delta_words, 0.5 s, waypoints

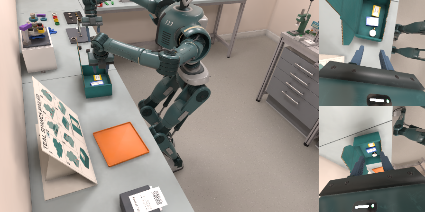R -316 709 1409, 13 91 -40, 95 0 32, 45. L -225 710 1094, -12 91 40, 96 -1 29, 45. Base. Camera 915, 5 64 77, 100 -8 0

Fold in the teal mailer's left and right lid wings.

R left 88 up 5 near 29 tipaway 0 L left 79 up 6 near 24 tipaway 0 B500500500
